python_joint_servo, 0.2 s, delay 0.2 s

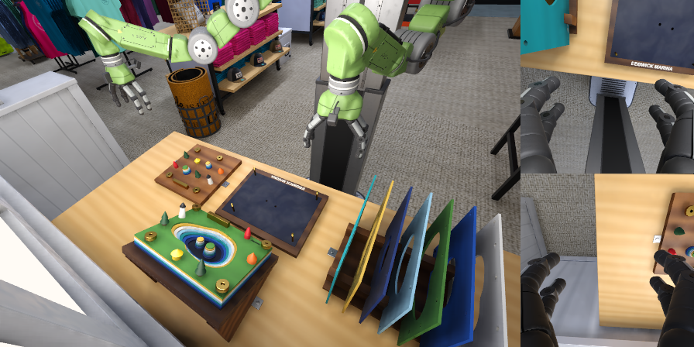R joints 47 56 -10 68 124 142 -16, 487 -638 224, 5 -5 -100, -5 100 -5, 112, tips 18 -64 147, 18 64 147, -18 64 147, -18 -64 147. L joints -16 -43 94 67 105 165 -142, 393 105 229, -1 0 -100, 12 -99 0, 112, tips 18 64 147, 18 -64 147, -18 -64 147, -18 64 147. Torso joints 824. Base. Camera 873 235 622, -55 -44 -71, -54 83 -10
right.servo_j([0.824, 0.980, -0.178, 1.189, 2.172, 2.484, -0.276])
right.gripper.move(0.112)
right.move_thumb(0.018, -0.064, 0.147)
right.move_index(0.018, 0.064, 0.147)
right.move_middle(-0.018, 0.064, 0.147)
right.move_ring(-0.018, -0.064, 0.147)
left.servo_j([-0.281, -0.748, 1.637, 1.171, 1.828, 2.880, -2.484])
left.gripper.move(0.112)
left.move_thumb(0.018, 0.064, 0.147)
left.move_index(0.018, -0.064, 0.147)
left.move_middle(-0.018, -0.064, 0.147)
left.move_ring(-0.018, 0.064, 0.147)
torso.move(0.824)
base.move(0.000, 0.000, 0.000)

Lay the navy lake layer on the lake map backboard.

right.servo_j([0.714, 0.502, -0.065, 1.809, 2.179, 2.492, -0.345])
right.gripper.move(0.087)
right.move_thumb(0.018, -0.054, 0.147)
right.move_index(0.018, 0.047, 0.147)
right.move_middle(-0.018, 0.048, 0.147)
right.move_ring(-0.018, -0.047, 0.147)
left.servo_j([-0.164, -0.440, 1.521, 0.988, 1.826, 2.885, -2.161])
left.gripper.move(0.088)
left.move_thumb(0.018, 0.054, 0.147)
left.move_index(0.018, -0.047, 0.147)
left.move_middle(-0.018, -0.047, 0.147)
left.move_ring(-0.018, 0.047, 0.147)
